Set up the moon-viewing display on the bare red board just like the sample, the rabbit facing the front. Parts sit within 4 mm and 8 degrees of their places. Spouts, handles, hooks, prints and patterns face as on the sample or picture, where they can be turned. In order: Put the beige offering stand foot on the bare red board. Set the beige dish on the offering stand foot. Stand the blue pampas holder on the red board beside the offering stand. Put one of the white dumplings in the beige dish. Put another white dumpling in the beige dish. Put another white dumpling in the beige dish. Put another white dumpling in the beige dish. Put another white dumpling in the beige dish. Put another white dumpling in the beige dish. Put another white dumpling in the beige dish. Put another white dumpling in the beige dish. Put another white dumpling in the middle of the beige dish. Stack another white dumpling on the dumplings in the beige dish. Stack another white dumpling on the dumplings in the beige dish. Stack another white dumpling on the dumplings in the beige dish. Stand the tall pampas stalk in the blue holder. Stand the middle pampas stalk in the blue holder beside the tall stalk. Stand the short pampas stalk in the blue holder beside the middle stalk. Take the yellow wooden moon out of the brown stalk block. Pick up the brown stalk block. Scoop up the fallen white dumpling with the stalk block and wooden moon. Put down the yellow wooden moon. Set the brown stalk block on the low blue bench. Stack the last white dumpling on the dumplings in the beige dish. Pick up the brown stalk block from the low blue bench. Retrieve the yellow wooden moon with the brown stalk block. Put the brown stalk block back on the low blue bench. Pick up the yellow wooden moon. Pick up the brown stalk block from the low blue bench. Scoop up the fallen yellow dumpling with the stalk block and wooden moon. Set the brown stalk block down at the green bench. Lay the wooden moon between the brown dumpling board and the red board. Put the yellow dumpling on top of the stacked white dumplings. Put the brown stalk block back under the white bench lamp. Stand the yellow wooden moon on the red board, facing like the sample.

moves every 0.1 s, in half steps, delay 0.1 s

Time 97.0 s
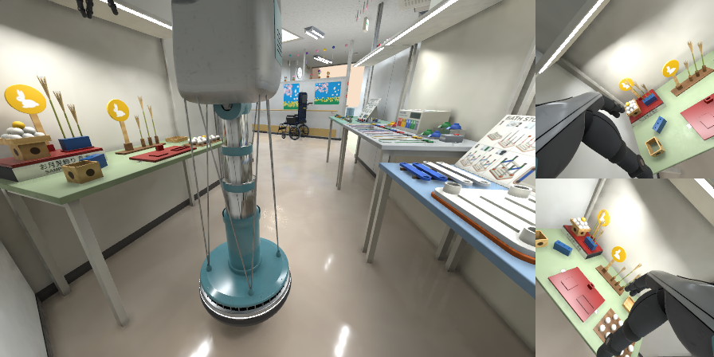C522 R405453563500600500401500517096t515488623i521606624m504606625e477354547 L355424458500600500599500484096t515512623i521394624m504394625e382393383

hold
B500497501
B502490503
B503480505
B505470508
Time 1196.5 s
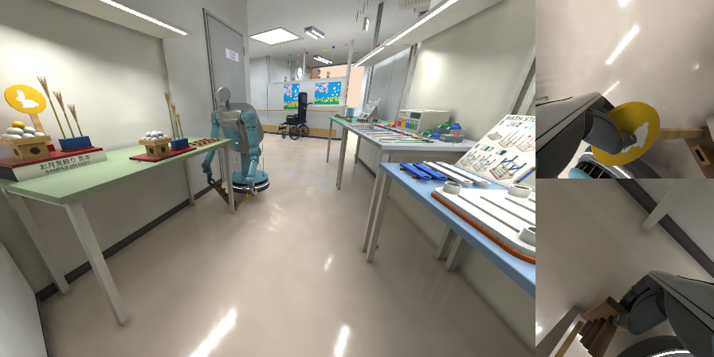C522 R364695697574560471446580526007t513534624i519555625m504556625e352606765 L455705663449559563422437496003t516463624i519445626m505446625e470606681

hold
Rt504531486i499481490
hold
hold
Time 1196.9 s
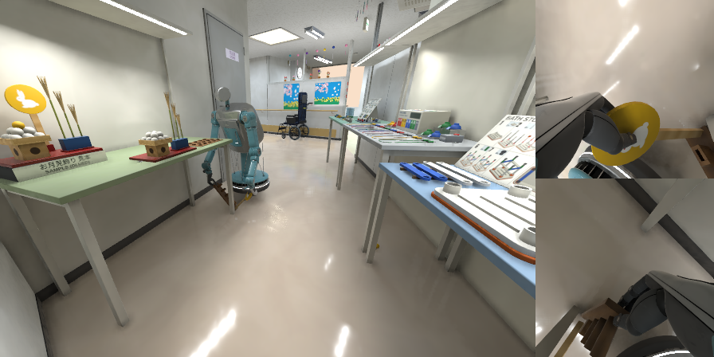C522 R364695697574560471446580526007t513533624i521554625m504556625e352606765 L455705663449559563422437496003t516463624i519445626m505446625e470606681

L506490499
L515482499
L520478500t502477490
R500498500 L525476499
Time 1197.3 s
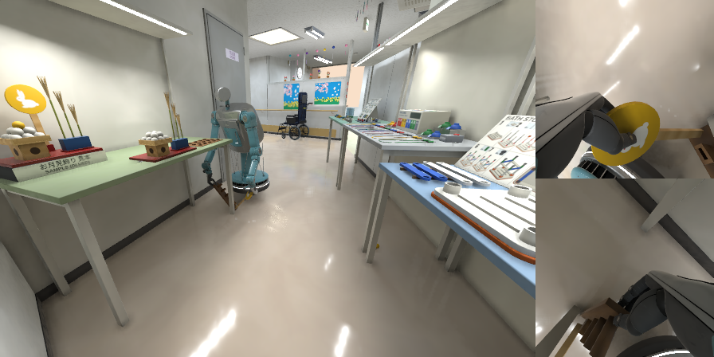C522 R364695697574560471446580526007t513533624i521554625m504556625e352606765 L457702663449559563422437496003t516463624i519445626m505446625e472606682

R497490504 L523474496498502500500e534494515
R495480507 L521474496498506500500e539492510
R490472508 L514480493494514499500e531492508
R490470508 L508484489490522498500
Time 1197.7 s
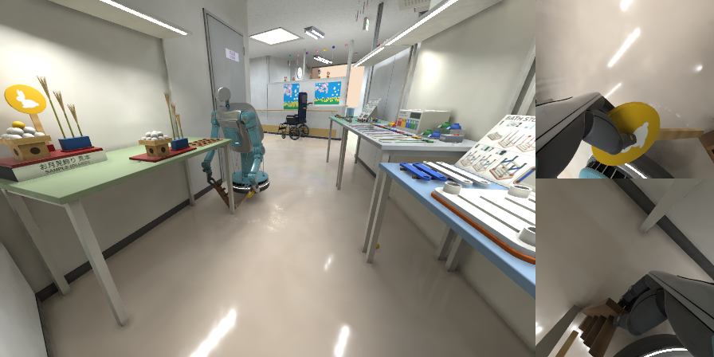C522 R364693697574560471446580526008t513533624i521554625m504556625e351606766 L462697662452560563422438499003t516464624i519445626m505446625e479605686

R490468508 L501488486489528496500
R490470510 L497490485487532495500
R492472509 L495492483485534495500
R493476507 L497492483485534495500t501477491
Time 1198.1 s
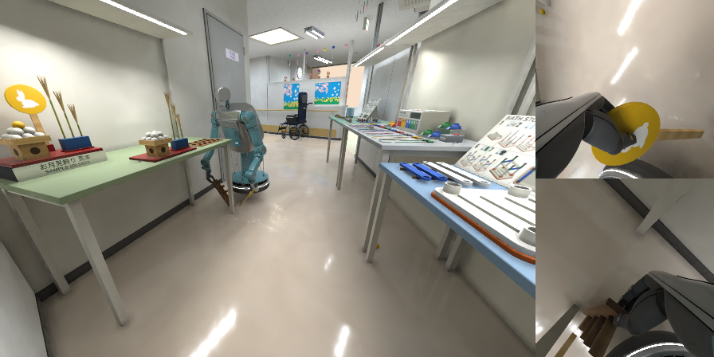C522 R361686699574561471445579527007t513533624i521554625m504556625e349605772 L462695659467568566422441522003t516464624i519445626m505446625e482604687

R497486504 L497492485484534497500
Rt506531486i499481492m501490495 L495494485484534497500e504498511
R500498502 L495494485485534495500e502500511
L495494487485534495500
